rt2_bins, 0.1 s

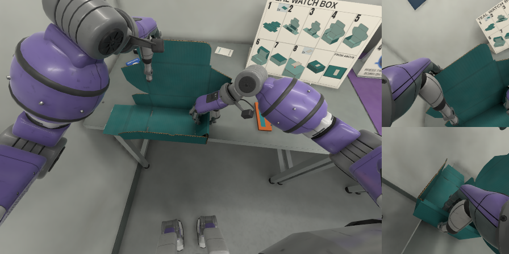R 398 -88 903, 0 -1 -100, 23 97 -1, 31, tips 15 26 125, 21 68 126, 4 74 126, -12 69 121. L 475 52 1118, 24 -6 -97, -94 22 -25, 96, tips 11 12 123, 21 -106 124, 4 -108 125, -13 -107 121. Base. Head -6 60. Camera 102 -6 1388, 50 -5 -87, -10 -99 0

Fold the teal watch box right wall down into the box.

0 127 128 128 128 129 128 182 128 128 128 128 128 128 128 126 128 128 128 128 128 128 128 128 128 128 0 128 128 128 128 128 128 128 128 128 128 128 128 128 128 128 128 128
